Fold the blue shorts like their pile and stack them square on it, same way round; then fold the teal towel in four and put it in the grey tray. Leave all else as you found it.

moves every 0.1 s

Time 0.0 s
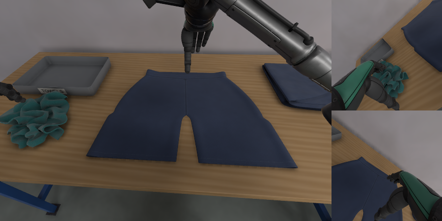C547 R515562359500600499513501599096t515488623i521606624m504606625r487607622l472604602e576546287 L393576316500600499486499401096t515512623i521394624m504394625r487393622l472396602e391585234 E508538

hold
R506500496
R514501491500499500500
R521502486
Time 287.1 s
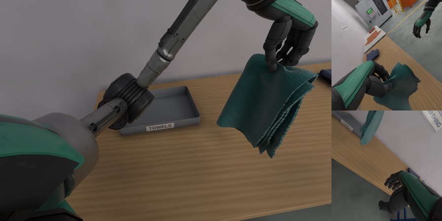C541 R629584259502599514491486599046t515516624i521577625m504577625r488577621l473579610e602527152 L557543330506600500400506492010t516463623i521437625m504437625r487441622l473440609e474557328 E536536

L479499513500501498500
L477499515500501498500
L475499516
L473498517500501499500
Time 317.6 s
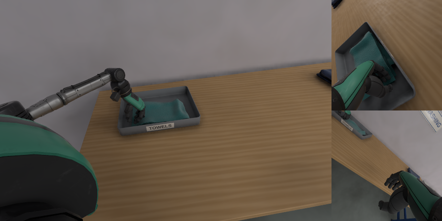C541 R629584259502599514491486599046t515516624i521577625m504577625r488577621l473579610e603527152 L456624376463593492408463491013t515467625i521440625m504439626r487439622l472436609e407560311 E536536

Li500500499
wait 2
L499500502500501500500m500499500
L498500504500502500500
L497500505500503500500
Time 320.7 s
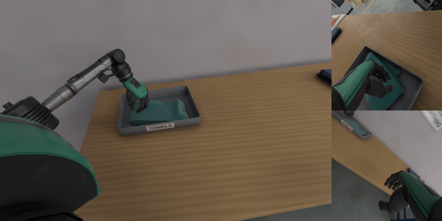C541 R629584259502599514491486599046t515516624i521577625m504577625r488577621l473579610e603527152 L461610380475597503408476532013t515467625i521439625m504440625r487439622l472436609e415562316 E536536

Li500500501
Lt500505501i500493502m500503497r500501499
Lt499518502i498479503m501513485r501511492l502505498
Lt499532501i496465500m502518467r502520474l506519487
Lt500537498i495464497m502511459r503521455l507524470
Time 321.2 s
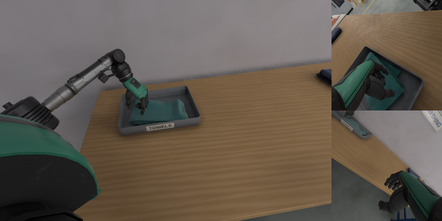C541 R629584259502599514491486599046t515516624i521577625m504577625r488577621l473579610e603527152 L461610380475597503408476532032t514483627i519419628m505453609r488450612l474444606e415562316 E536536

Lt501527497i496475496m501503467r502509456l505518456
Lt501517497m501499482l501506465
Lm500500492r500499492
Lt500503499r500500498
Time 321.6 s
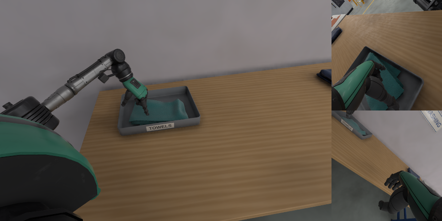C541 R629584259502599514491486599046t515516624i521577625m504577625r488577621l473579610e603527152 L461610380475597503408476532071t515512623i515396624m506456575r490460569l479461561e415562316 E536536

Lt500499501i500499500m500500499r500500497l500500498
L500502500499501499500
L500503499498503499500t500498501i500501500
L500505498498504499500t500493502i500506502m500500499l500500499
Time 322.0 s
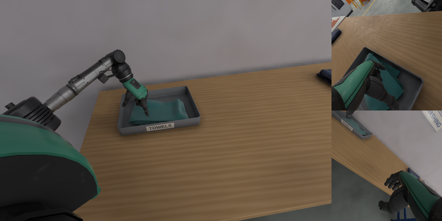C541 R629584259502599514491486599046t515516624i521577625m504577625r488577621l473579610e603527152 L462611379476597502409477534069t515511623i515396624m506456574r490460566l479461560e416563316 E536536

L500506499498504499500t500495501i500505501m500501500
L500506499498505498500t500495501i500507502m500500499
L500506498498506498500t500500499i500501500m500500501
L500507498497506498500t500498500i500499499
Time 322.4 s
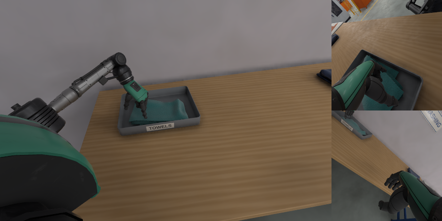C541 R629584259502599514491486599046t515516624i521577625m504577625r488577621l473579610e603527152 L462614379479598500411481542059t515505625i516405627m506456574r490460566l479461559e418564317 E536536

L500508498497505498500t500497500
L500508498497506498500t500495500
L500508498497506499500i500499498
L500507498497506499500t499496500i499503498
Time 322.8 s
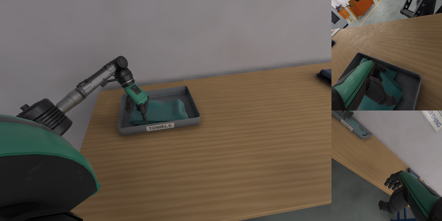C541 R629584259502599514491486599046t515516624i521577625m504577625r488577621l473579610e603527152 L462617378482598498414485550054t515500625i516406627m506456575r490460566l479461559e421566318 E536536

L500507498497505498500t499496500i499493498
L500506498497505498500t500496500i500491499
L500506499498505499500t500496500
L500505499498504499500t500496500
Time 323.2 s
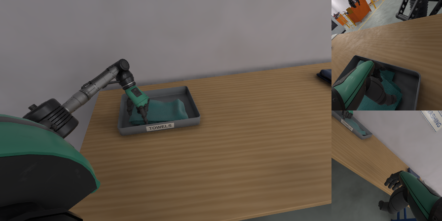C541 R629584259502599514491486599046t515516624i521577625m504577625r488577621l473579610e603527152 L462621377484599495419490558053t515495625i515398625m506456575r490460566l479461559e424567319 E536536

L500504499498503499500t500496500i500507501m500500499
Lt500499500i500502500
Lt500499500i500505500
Li500508500
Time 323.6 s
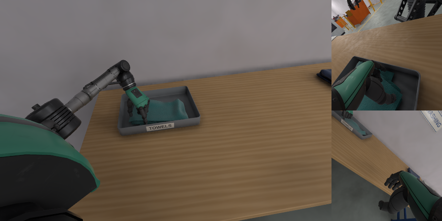C541 R629584259502599514491486599046t515516624i521577625m504577625r488577621l473579610e603527152 L462621377485599494420491559048t515493625i515404626m506456574r490460566l479461559e426567320 E536536

Lt500497500i500504501
Lt501487499i500511501m500500498r500500498l500500498
Lt500501500i500502499m500500501r499500500l500500501
Lm500500501
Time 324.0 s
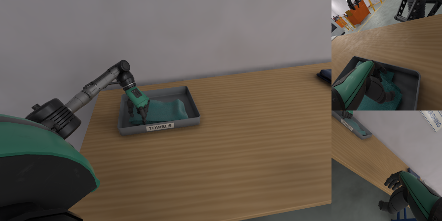C541 R629584259502599514491486599046t515516624i521577625m504577625r488577621l473579610e603527152 L462621377485599494420491559038t515488624i515413626m506456574r490460565l478461559e426567320 E536536

Lt500506500i500499499
L500501500t500499500r500500501l501500500
L500503500t500490499i500507500m500500498r500500499l501500499
L500504500t500497500i500505500m499500500r501500500
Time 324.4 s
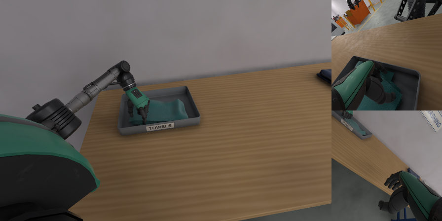C541 R629584259502599514491486599046t515516624i521577625m504577625r488577621l473579610e603527152 L462622377485599494420491559036t515487624i515415625m506456573r490460566l479461559e426567320 E536536

L499503500t500498500i500505500m500500501
L499503500t500498500i500504500m500500501
Lt500490499i500509499m501500498r500500498l500499499
L500501500t500499500i500502500m500500499r499500500l500500501
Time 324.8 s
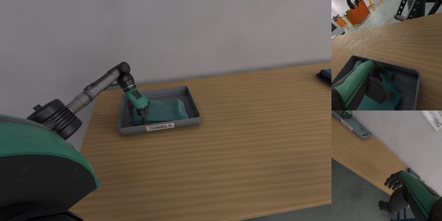C541 R629584259502599514491486599046t515516624i521577625m504577625r488577621l473579610e603527152 L462623377485599494420491559027t515482624i515423625m506456573r491460565l479461559e426568320 E536536

Lt500503500i500498500l500500501
L500500500m500500501
Lm500500501
hold
Lt500501500
L500500500
L500501499500501500500
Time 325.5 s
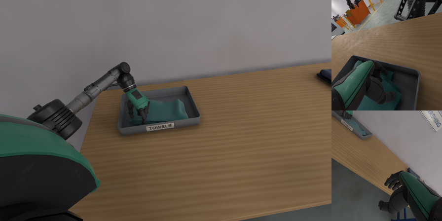C541 R629584259502599514491486599046t515516624i521577625m504577625r488577621l473579610e603527152 L462623377485599494420491559034t515487624i515419625m506456574r490460566l479461560e426568320 E536536

L500503499501502501500
L500504499501503501500
L500505499500503500500
L500504498500503500500
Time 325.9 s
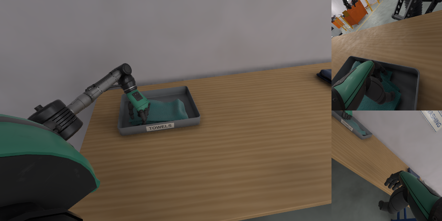C541 R629584259502599514491486599046t515516624i521577625m504577625r488577621l473579610e603527152 L462625377484599495422490562034t515487624i515419625m506456574r490460566l479461560e427568320 E536536

L500503498500503500500
L500502499
hold
hold
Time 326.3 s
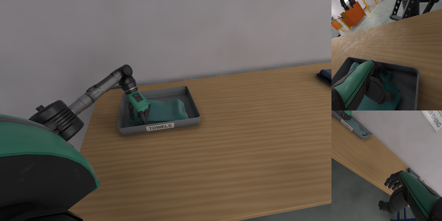C541 R629584259502599514491486599046t515516624i521577625m504577625r488577621l473579610e603527152 L462626376484599496424490564035t515488624i515419625m506456574r490460566l479461560e427569320 E536536

L499501500501501501500t501496500i500503500
Lt500490499i500509499m500500498r500500499l500500498
L498501499501501501500t501482498i501517498m500500497r500500497
L498501499501502501500t501476496i502523496m500500497l501500497
